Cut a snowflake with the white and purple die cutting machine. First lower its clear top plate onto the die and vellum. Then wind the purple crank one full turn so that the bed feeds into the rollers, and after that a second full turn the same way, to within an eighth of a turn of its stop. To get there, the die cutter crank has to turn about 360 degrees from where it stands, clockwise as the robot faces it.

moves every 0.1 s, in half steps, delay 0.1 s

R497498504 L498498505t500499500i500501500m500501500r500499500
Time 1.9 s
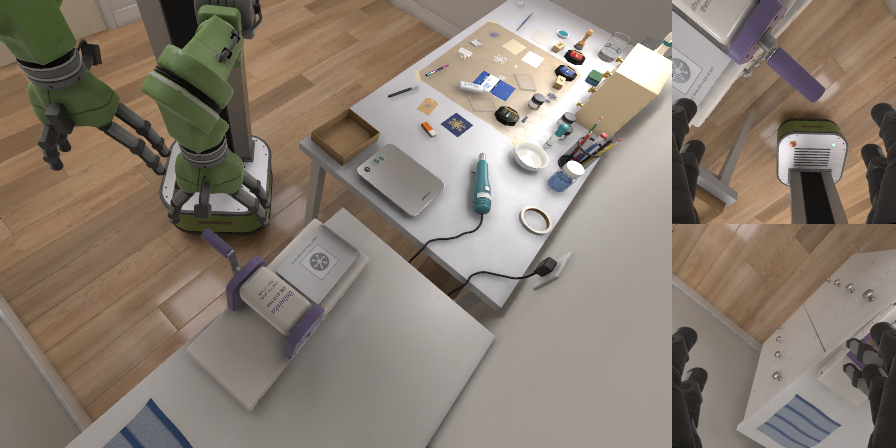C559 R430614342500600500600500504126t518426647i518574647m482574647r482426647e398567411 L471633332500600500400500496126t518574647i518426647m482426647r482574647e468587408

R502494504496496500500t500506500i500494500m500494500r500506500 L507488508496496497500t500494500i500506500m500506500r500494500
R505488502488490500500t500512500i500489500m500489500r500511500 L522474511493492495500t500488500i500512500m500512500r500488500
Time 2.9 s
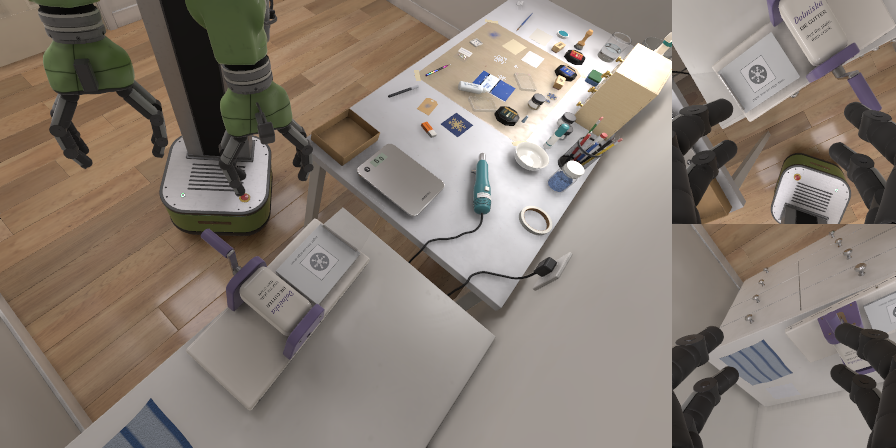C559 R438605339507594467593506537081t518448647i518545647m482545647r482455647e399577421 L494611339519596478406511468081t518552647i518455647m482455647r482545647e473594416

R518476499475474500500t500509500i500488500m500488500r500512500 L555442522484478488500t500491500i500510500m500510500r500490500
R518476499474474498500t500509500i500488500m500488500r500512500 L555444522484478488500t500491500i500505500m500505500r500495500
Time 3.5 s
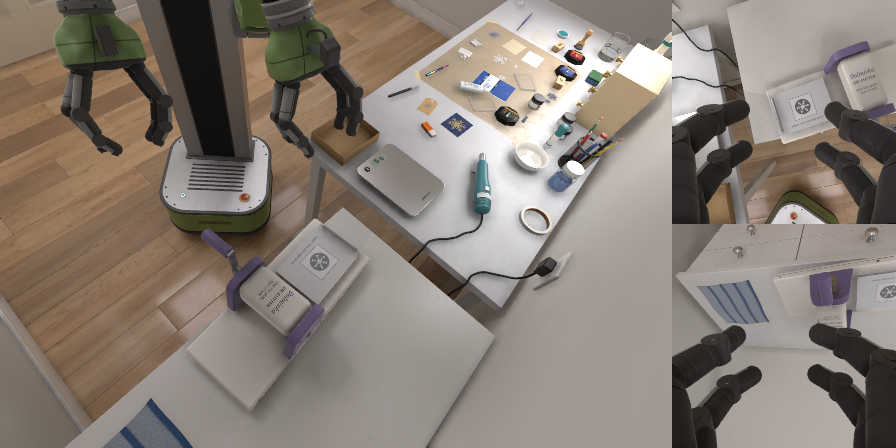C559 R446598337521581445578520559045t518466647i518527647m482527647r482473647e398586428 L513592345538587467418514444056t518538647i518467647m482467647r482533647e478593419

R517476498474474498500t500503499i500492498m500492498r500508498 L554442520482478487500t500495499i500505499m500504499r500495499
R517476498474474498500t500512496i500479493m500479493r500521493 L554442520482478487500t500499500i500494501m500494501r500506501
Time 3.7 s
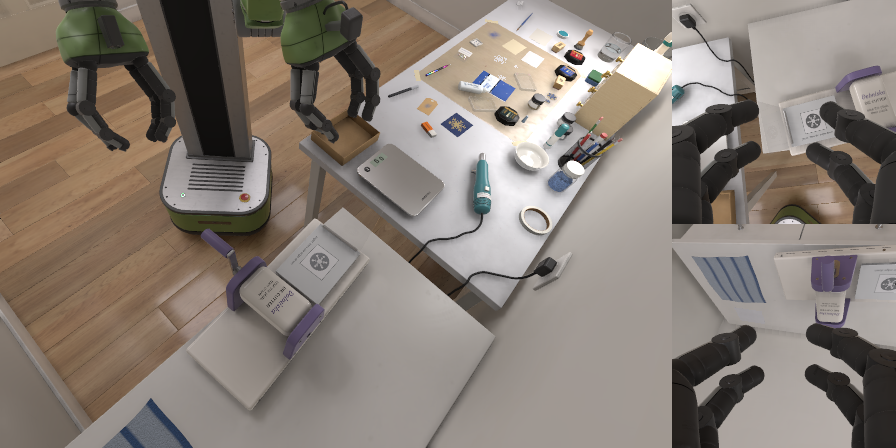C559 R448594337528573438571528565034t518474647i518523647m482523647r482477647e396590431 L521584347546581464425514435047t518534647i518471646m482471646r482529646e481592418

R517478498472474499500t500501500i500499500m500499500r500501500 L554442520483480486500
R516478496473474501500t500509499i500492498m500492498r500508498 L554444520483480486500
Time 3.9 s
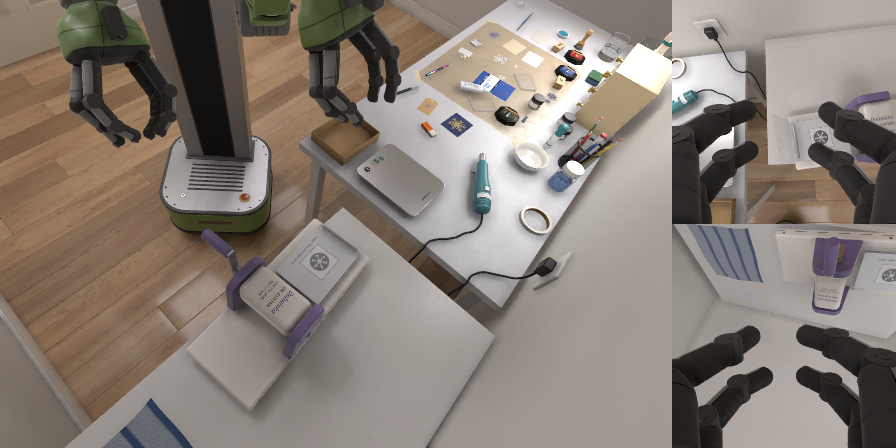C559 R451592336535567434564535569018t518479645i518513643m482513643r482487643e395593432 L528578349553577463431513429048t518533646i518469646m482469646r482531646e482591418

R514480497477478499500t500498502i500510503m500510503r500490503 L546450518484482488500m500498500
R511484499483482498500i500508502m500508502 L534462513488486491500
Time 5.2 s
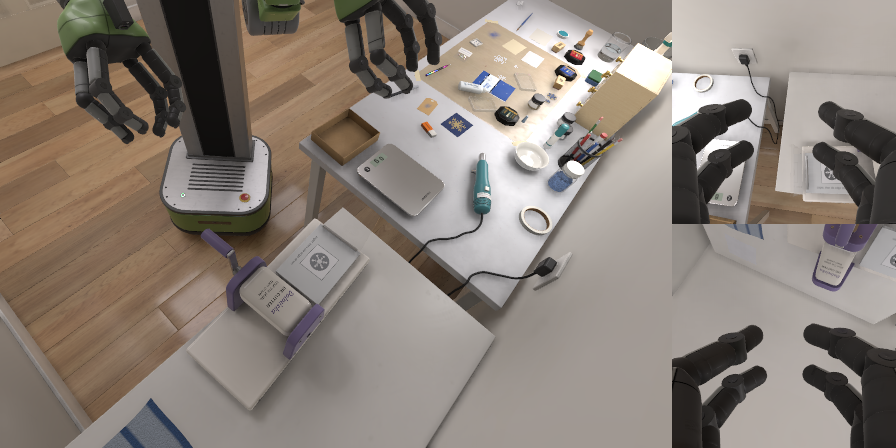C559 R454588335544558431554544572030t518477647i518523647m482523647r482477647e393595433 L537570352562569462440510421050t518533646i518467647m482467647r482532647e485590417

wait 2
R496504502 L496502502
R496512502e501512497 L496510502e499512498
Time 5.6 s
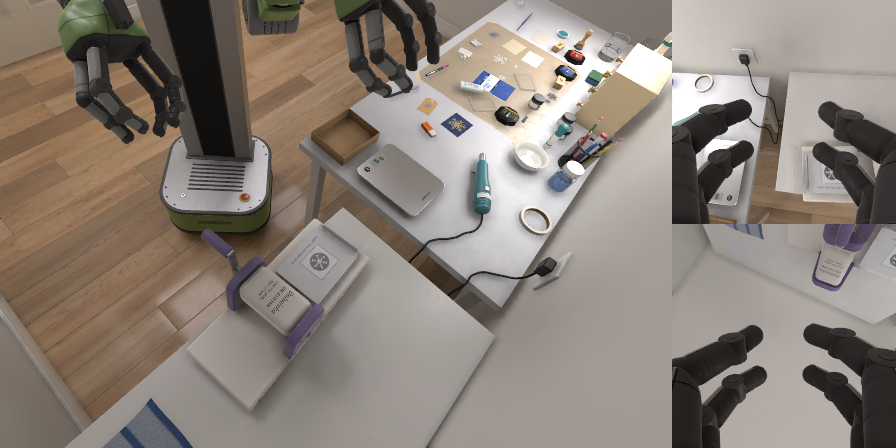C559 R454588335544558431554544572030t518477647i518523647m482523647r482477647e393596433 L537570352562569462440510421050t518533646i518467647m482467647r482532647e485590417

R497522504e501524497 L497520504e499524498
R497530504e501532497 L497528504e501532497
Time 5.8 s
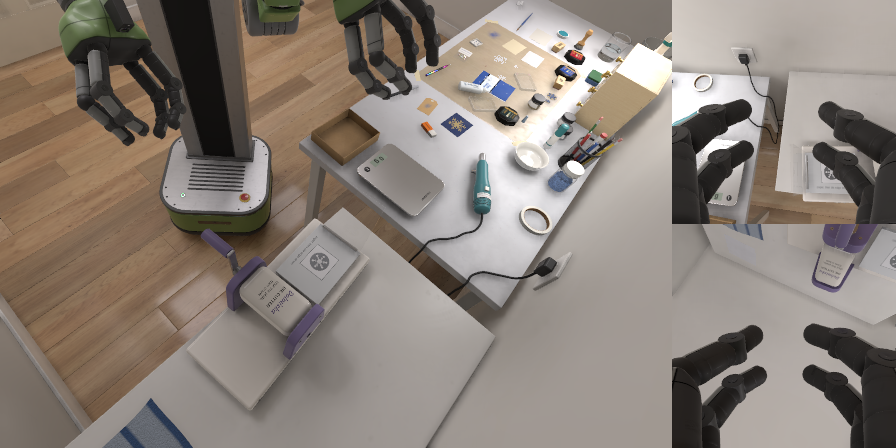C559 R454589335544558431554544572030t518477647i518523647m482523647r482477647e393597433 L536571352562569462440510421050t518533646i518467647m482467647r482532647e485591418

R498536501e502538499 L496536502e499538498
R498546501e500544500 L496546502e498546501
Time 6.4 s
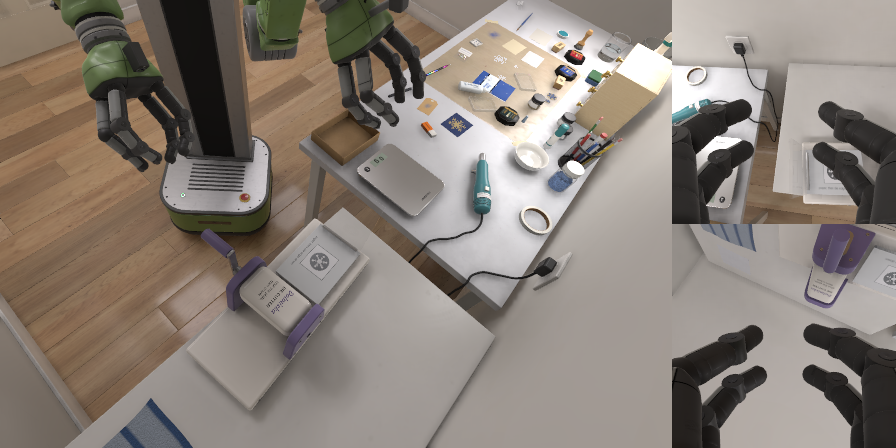C559 R454604335544558432554544572030t518477647i518523647m482523647r482477647e393610434 L536585352562569462440510421050t518533646i518467647m482467647r482532647e485605418

R498542501e501542497 L498542501e499544498
R498542501e502542499 L496542502e499544498
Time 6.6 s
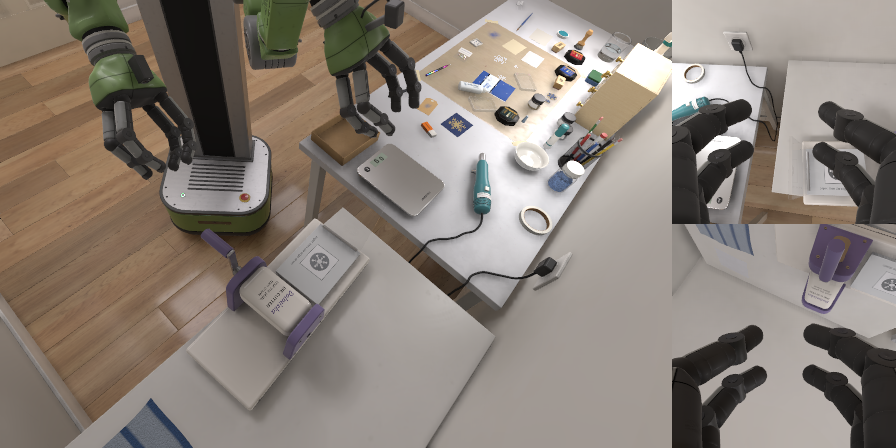C559 R454610335544558431554544572030t518477647i518523647m482523647r482477647e393618434 L536591352562569462440510421050t518533646i518467647m482467647r482532647e485612418

R499542503e502542499 L497540504e499544498
R497542504e500544500 L497540504e500544500
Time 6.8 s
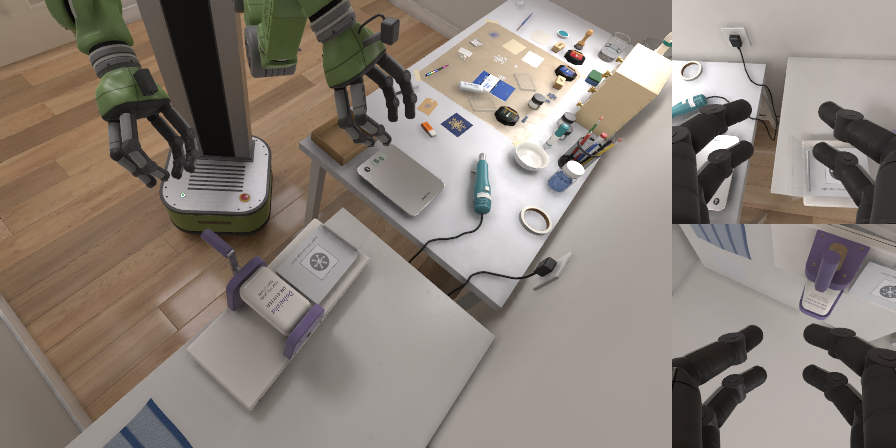C559 R454613335544558431554544572030t518477647i518523647m482523647r482477647e393620434 L536595352562569462440510421050t518533646i518467647m482467647r482532647e485614418

R497538504e501542497 L497538504e499540498
R496540502e501542497 L497538504e499542498
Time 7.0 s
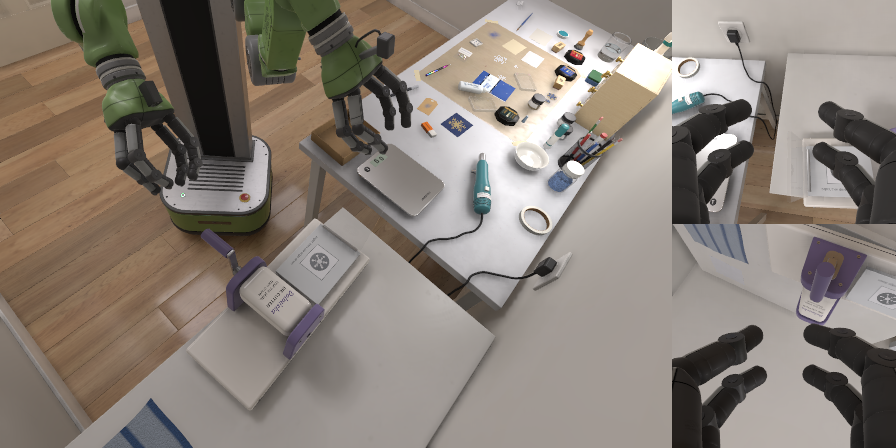C559 R454619335544558431554544572030t518477647i518523647m482523647r482477647e393627434 L536601352562569462440510421050t518533646i518467647m482467647r482532647e485621418

R496540502e501542497 L496540502e499542498
R498540501e502542499 L498540501e499542498
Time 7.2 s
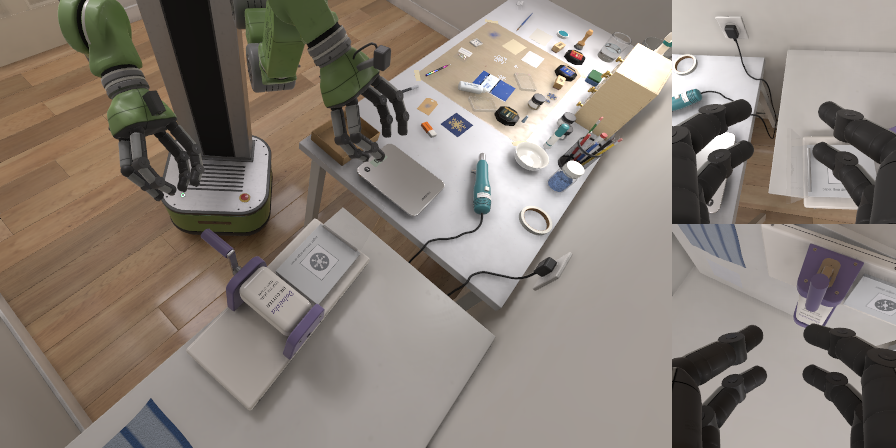C559 R454624335544558431554544572030t518477647i518523647m482523647r482477647e393632434 L536605352562569462440510421050t518533646i518467647m482467647r482532647e485626418

R498540501e502540499 L498540501e499542498
R499540503e502540499 L497538504e499542498
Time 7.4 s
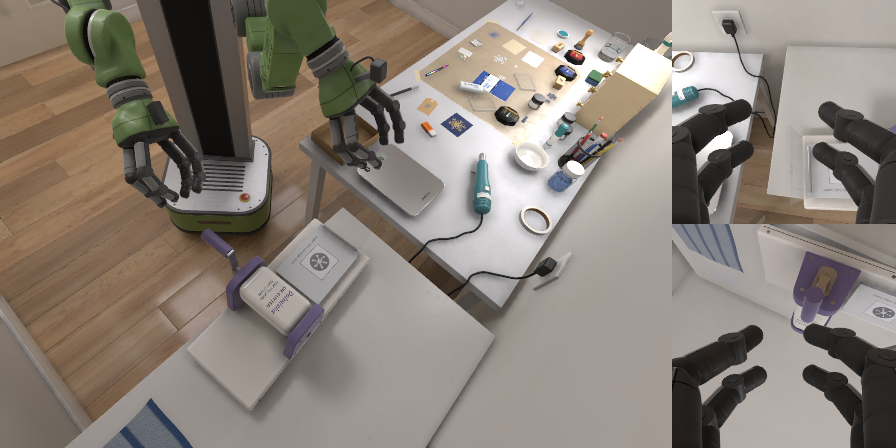C559 R454627335544558431554544572030t518477647i518523647m482523647r482477647e393634434 L536609352562569462440510421050t518533646i518467647m482467647r482532647e485628418

R497540504e500542500 L497538504e500542500
R497538504e501540497 L497536504e499540498
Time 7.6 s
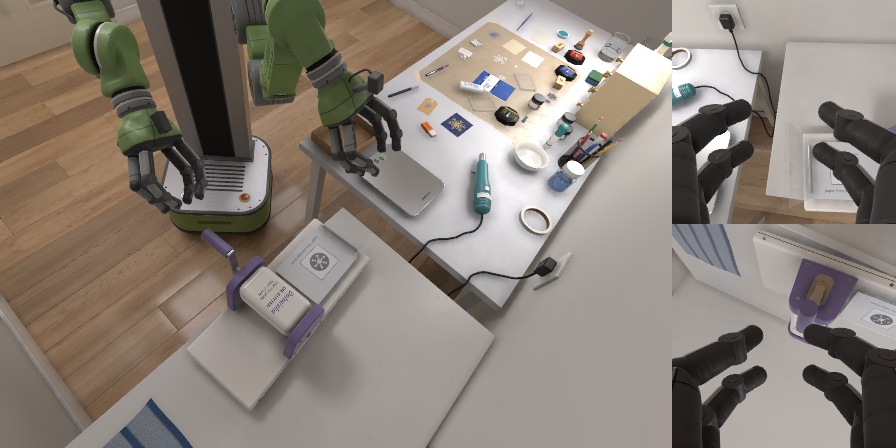C559 R454633335544558431554544572030t518477647i518523647m482523647r482477647e393641434 L536615352562569462440510421050t518533646i518467647m482467647r482532647e485635418

R496538502e501540497 L499538503e499542498
R498538501e501540497 L498538501e499542498
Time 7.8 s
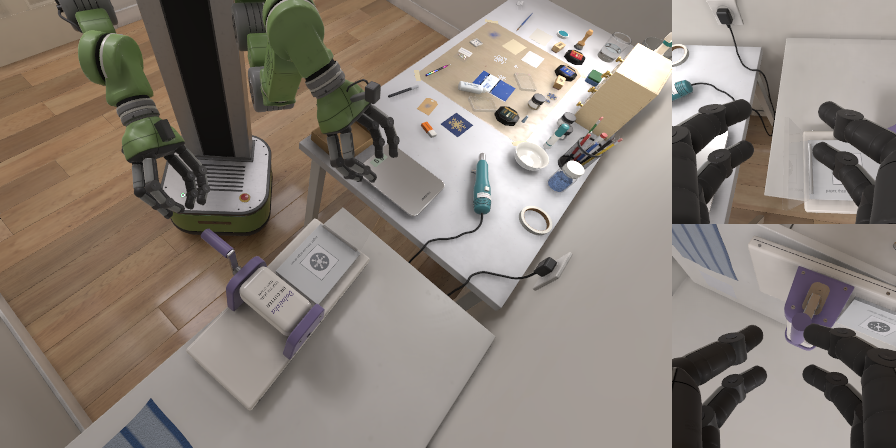C559 R454638336544558431554544572030t518477647i518523647m482523647r482477647e393645434 L536619352562569462440510421050t518533646i518467647m482467647r482532647e485640418

R498540501e501542497 L496540502e499542498
R499536503e501540497 L496536502e499540498
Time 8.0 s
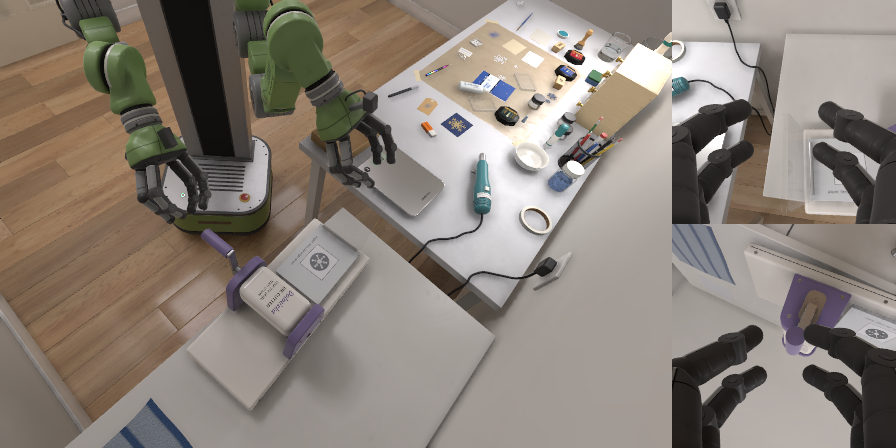C559 R454642335544558431554544572030t518477647i518523647m482523647r482477647e393650434 L537624352562569462440510421050t518533646i518467647m482467647r482532647e485644418

R497528504e503534496 L497528504e500532496
R497518504e503524496 L497516504e500522496
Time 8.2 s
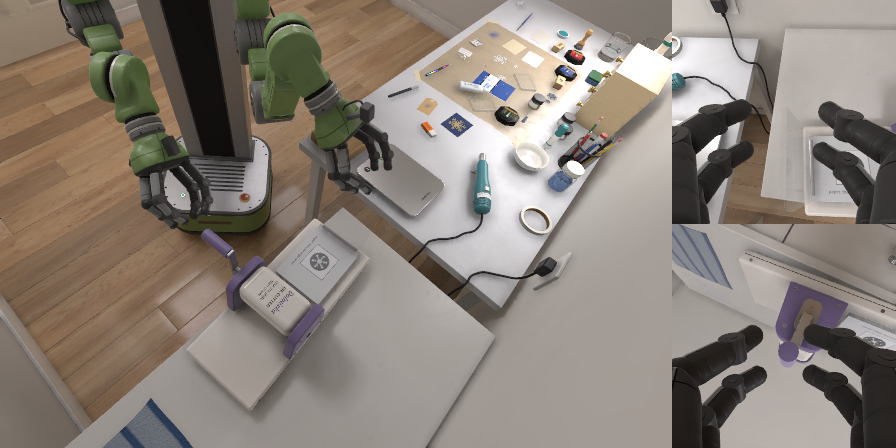C559 R454646335544558432554544572030t518477647i518523647m482523647r482477647e393654433 L536628352562569462440510421050t518533646i518467647m482467647r482532647e485648418

R496508502 L499506503
R498500501
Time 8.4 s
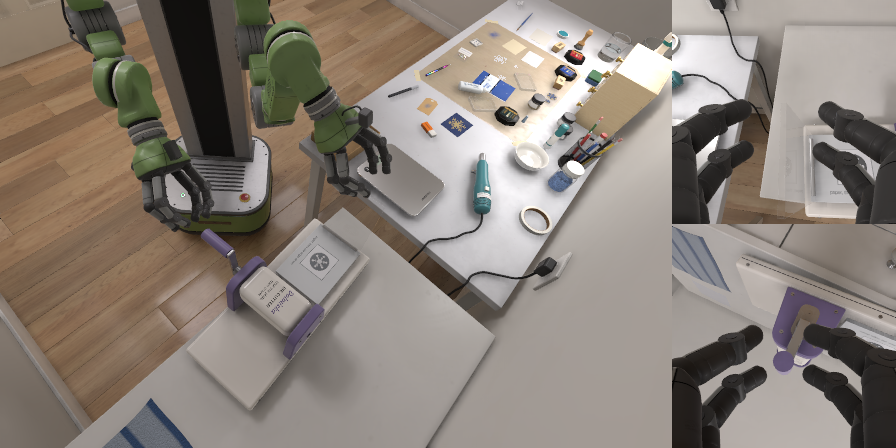C559 R454648336544558432554544572030t518477647i518523647m482523647r482477647e393655433 L536629352562569462440510421050t518533646i518467647m482467647r482532647e485649417

L497500504
hold
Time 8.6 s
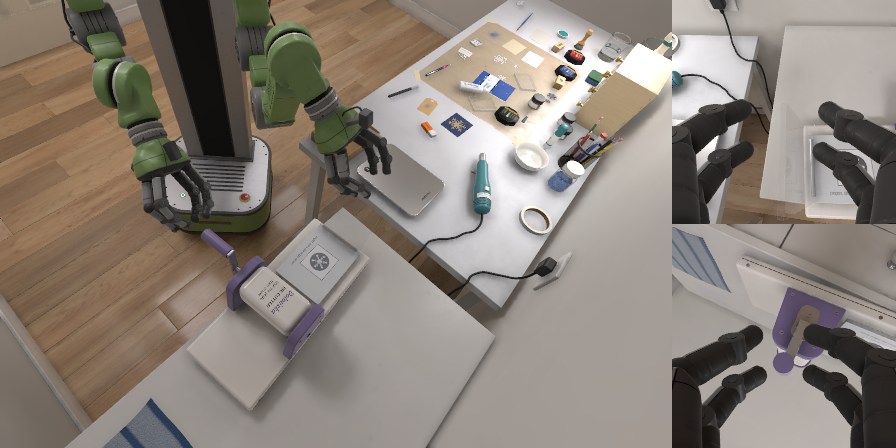C559 R454648335544558431554544572030t518477647i518523647m482523647r482477647e393655433 L537629352562569462440510421050t518533646i518467647m482467647r482532647e485649417

hold
L498504501i500501500r500499500
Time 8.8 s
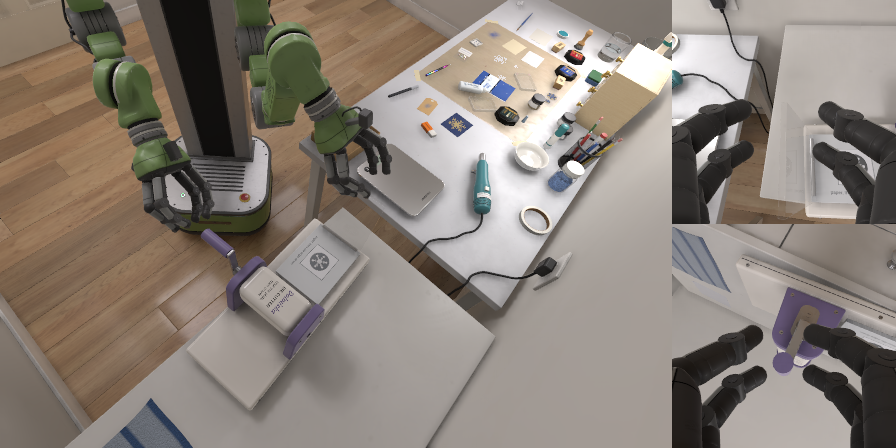C559 R454648335544558431554544572030t518477647i518523647m482523647r482477647e393655433 L536629352562569462440510421050t518533646i518467647m482467647r482532647e485649417

L501526497t500494500i500506500m500506500r500494500
L502548495t500488500i500512500m500512500r500488500
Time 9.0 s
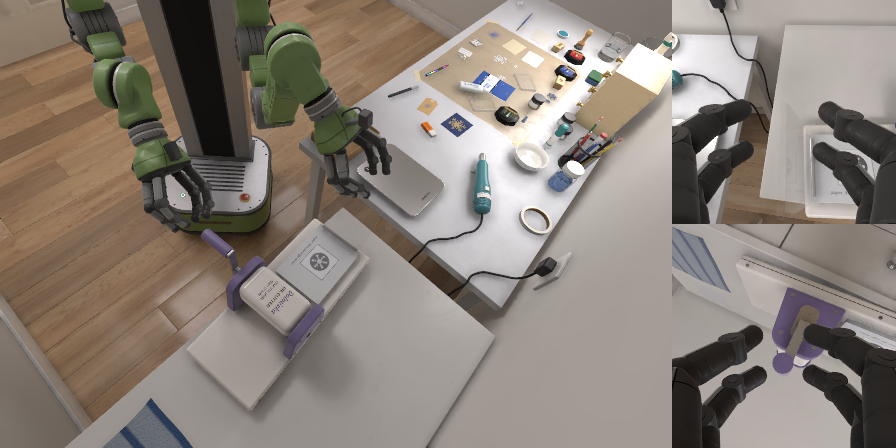C559 R454648335544558431554544572030t518477647i518523647m482523647r482477647e393655433 L537631352562569462440510421049t518533646i518468647m482467647r482532647e485651418

L500552496t500488500i500512500m500512500r500489500
L496542497t500496499i500506499m500506499r500494499
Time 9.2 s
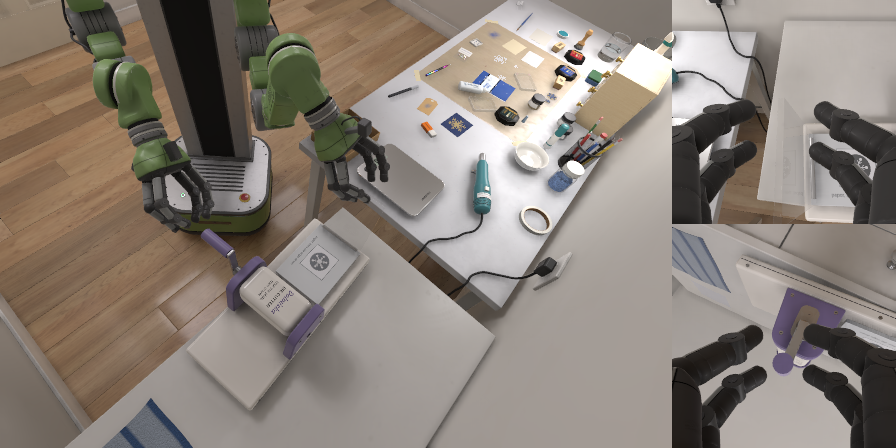C559 R454648335544558432554544572030t518477647i518523647m482523647r482477647e393655433 L537637351562569463440510421034t518525647i518475647m482475647r482525647e484655420

L487516489t500487495i500520493m500519493r500480493
L475494475t500498499i500503499m500503499r500497499
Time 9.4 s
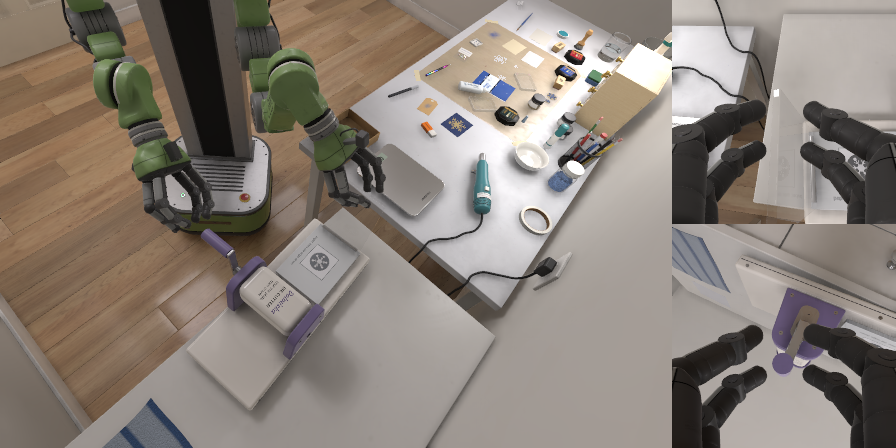C559 R454648335544558432554544572030t518477647i518523647m482523647r482477647e393655433 L537641350562569462440510421026t518522646i518480646m482479646r482521646e483656420

L465492460t500491498i500512496m500513496r500488496
L457498451t500488495i500517492m500518492r500483492
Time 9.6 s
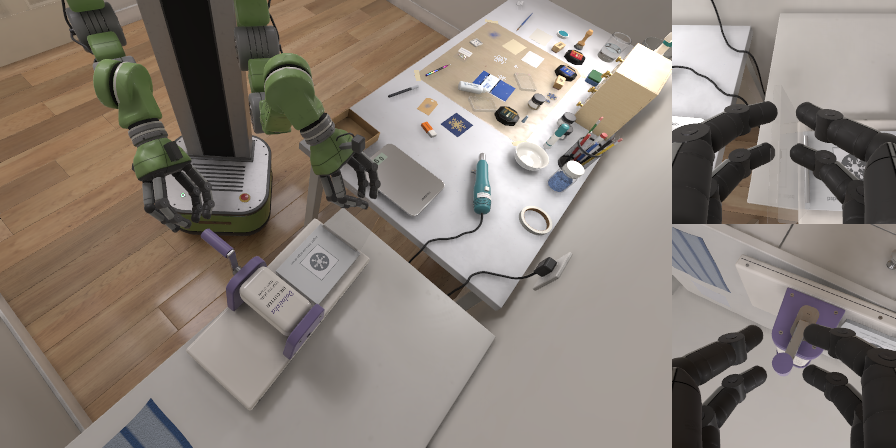C559 R454648335544558431554544572030t518477647i518523647m482523647r482477647e393655433 L534640347562569462440510421013t518516644i518487644m482486644r482513644e481654418

L455504447t500504502i500493503m500493503r500507503
L457512451t500509504m500488505r500512505
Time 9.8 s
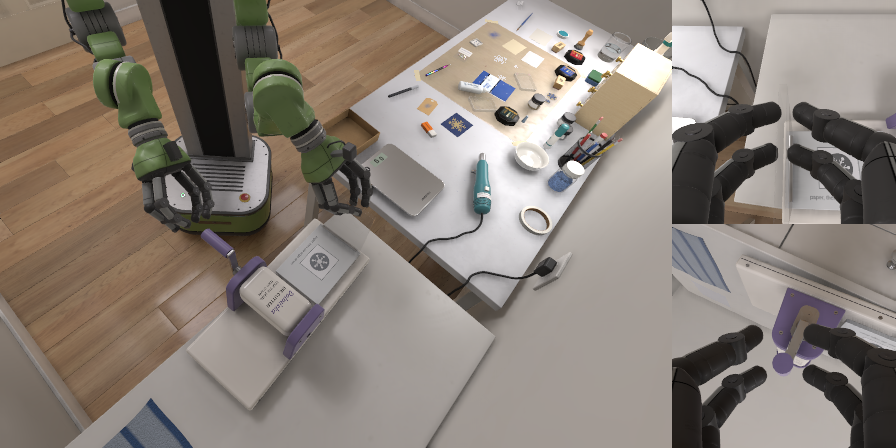C559 R454648335544558431554544572030t518477647i518523647m482523647r482477647e393655433 L529640341562569463440511421000t518509642i518496640m482490643r482509642e479652415

L466514462m500486505r500513505
L474514473m500495502r500506502
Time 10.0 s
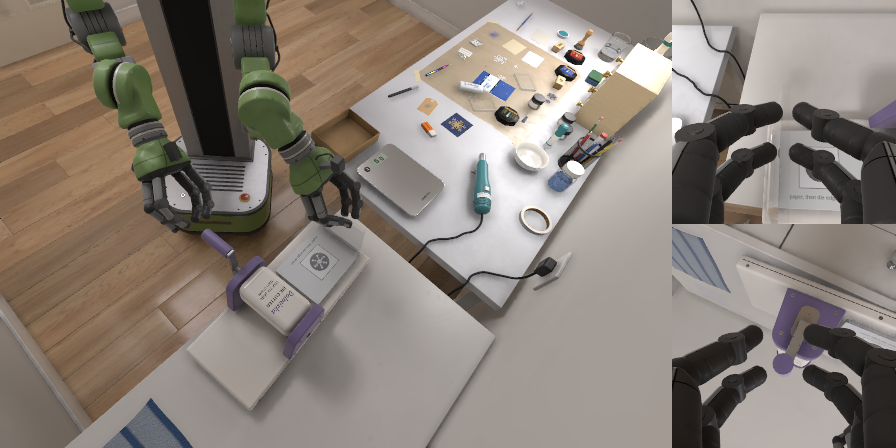C559 R454648335544558431554544572030t518477647i518523647m482523647r482477647e393655433 L525642335562569463440511421018t518518646i518484646m482481647r482518646e476651414

L486508487m500501500r500501500
L495500498r500498499
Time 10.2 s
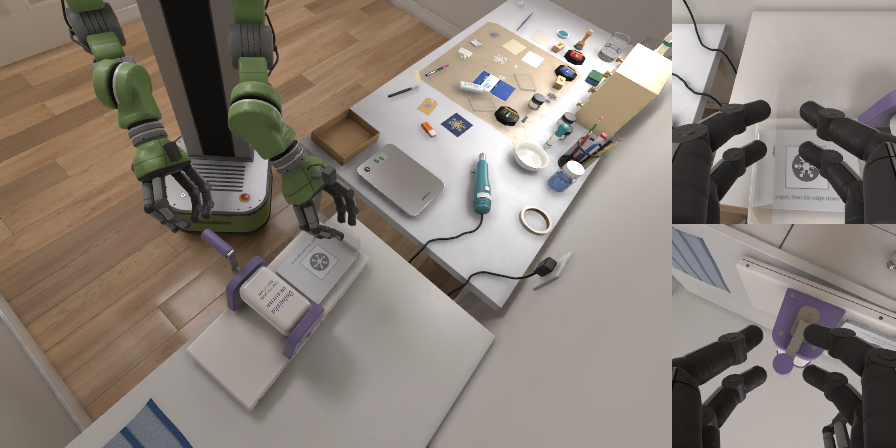C559 R454648335544558431554544572030t518477647i518523647m482523647r482477647e393655433 L523643333562569463440511421022t518519646i518481647m482478648r482521648e476651413

Lm500502499
hold
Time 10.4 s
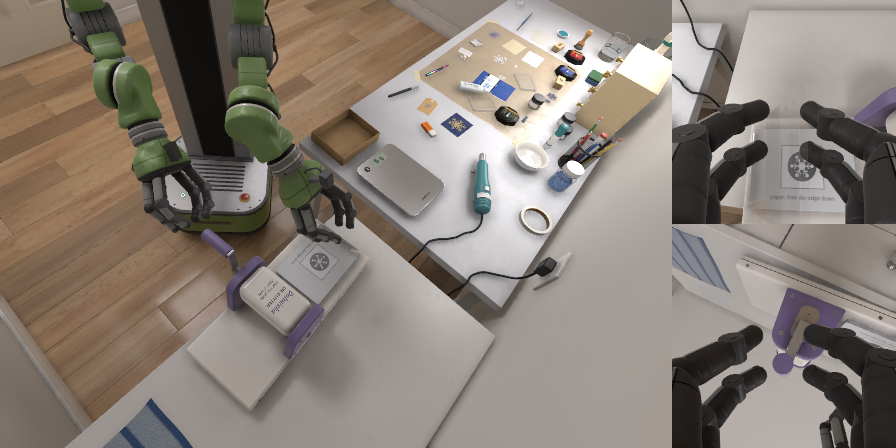C559 R454648335544558432554544572030t518477647i518523647m482523647r482477647e393655433 L523644332562569463440510421023t518519647i518481647m482480647r482521647e475651413

hold
Lr500498499
L501498506t500505500i500494500m500494500r500504499
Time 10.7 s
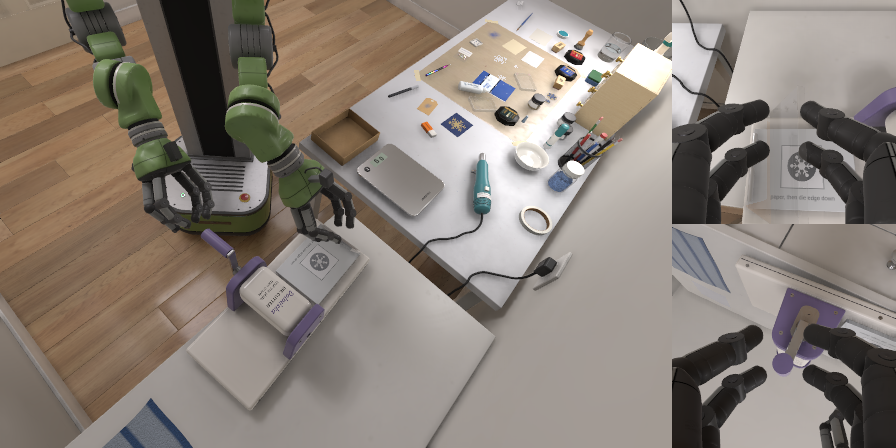C559 R454648335544558432554544572030t518477647i518523647m482523647r482477647e393655433 L523644332562569462440510421023t518520647i518481647m482481647r482520647e475651413

L507498512t500511500i500489500m500489500r500511499
L510498518t500516500i500484500m500484500r500519499
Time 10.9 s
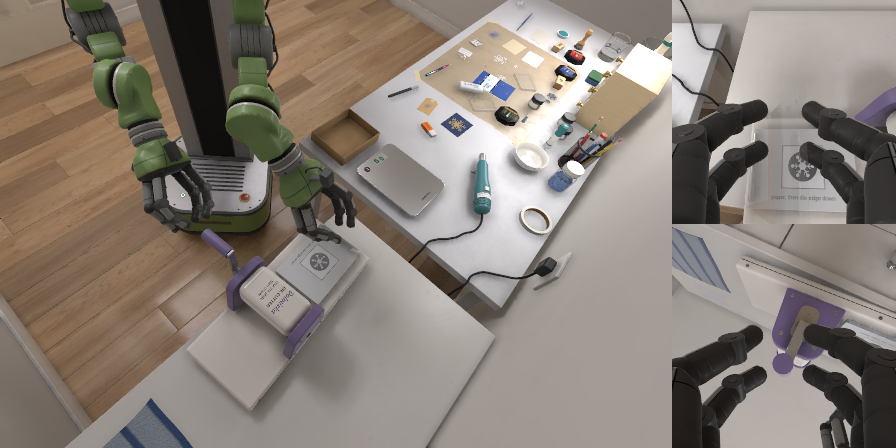C559 R454648335544558432554544572030t518477647i518523647m482523647r482477647e393655433 L524644333562569462440510421033t518525647i518476647m482476647r482525646e476652414

L511498521t500517500i500482500m500482500r500522499
L511498519t500517500i500481500m500482500r500518500
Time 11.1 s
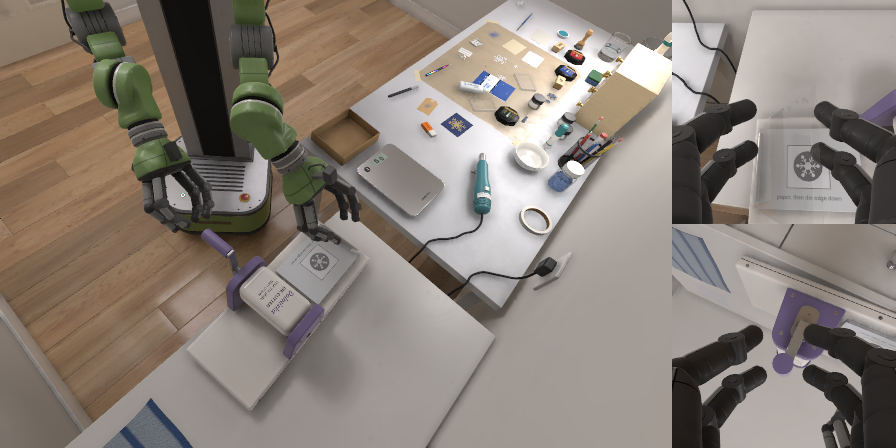C559 R454648335544558432554544572030t518477647i518523647m482523647r482477647e393655433 L525644335562569462440510421054t518536647i518466647m482466647r482538646e477653415

L509500516t500517500i500481500m500481500r500516501
L507502512t500518500i500482500m500482500r500515501
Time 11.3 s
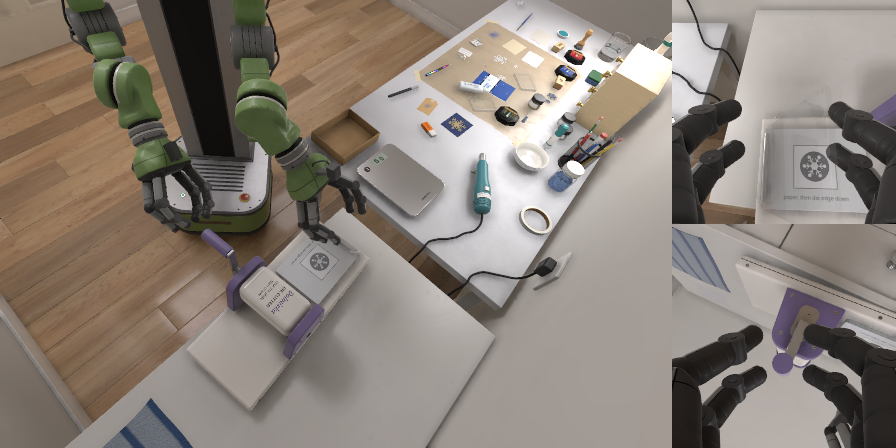C559 R454648335544558431554544572030t518477647i518523647m482523647r482477647e393655433 L526644336562569462440510421071t518544647i518457647m482457647r482546646e477653415

L505504509t500517499i500482499m500482499r500516500
L497510499t500513500i500486500m500486500r500512500
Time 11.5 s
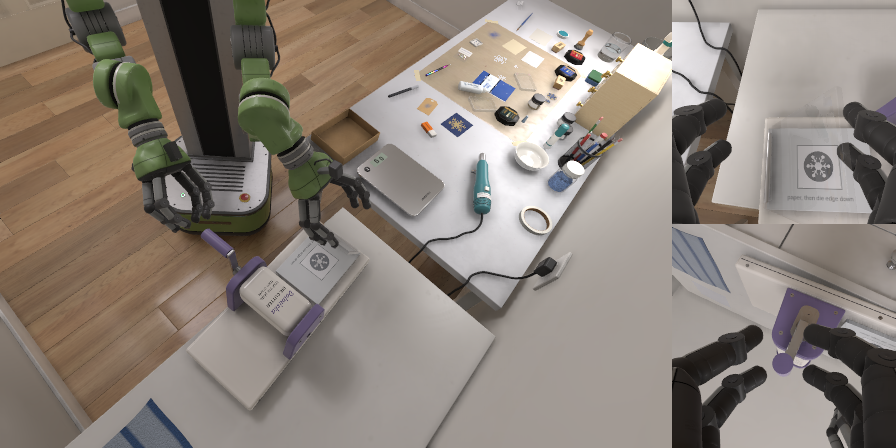C559 R454648335544558432554544572030t518477647i518523647m482523647r482477647e393655433 L527644338562569462440510421099t518558647i518443647m482443647r482558647e478654416

L486518487
L479526477t500503500i500497500r500503500
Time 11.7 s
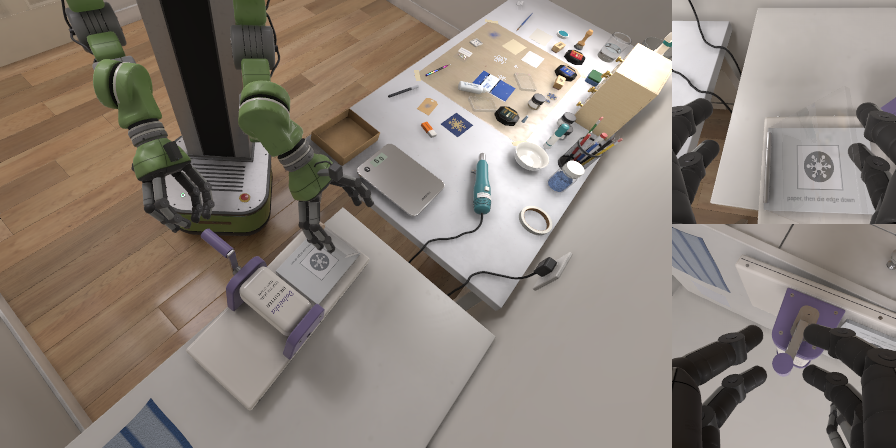C559 R454648335544558431554544572030t518477647i518523647m482523647r482477647e393655433 L526646337562569462440510421112t518564647i518436647m482436647r482564647e478654416

L475532475
L476532477
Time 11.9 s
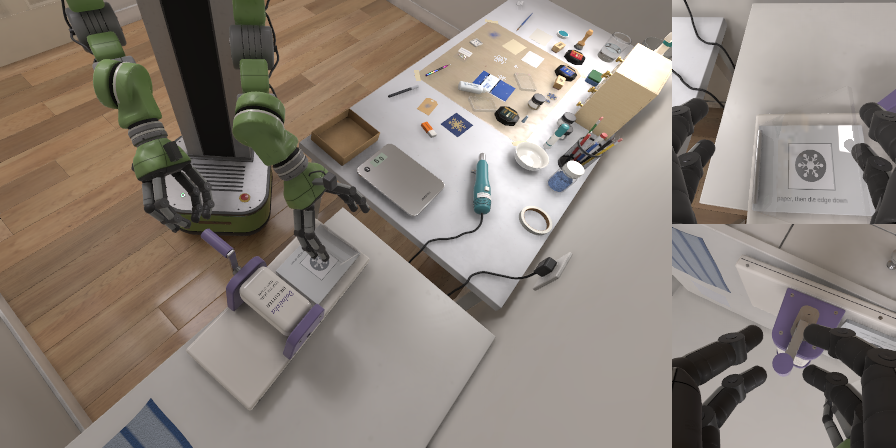C559 R454648335544558431554544572030t518477647i518523647m482523647r482477647e393655433 L523650333562569463440511421114t518565647i518435647m482434647r482566647e475655416

L480534479
L482536480
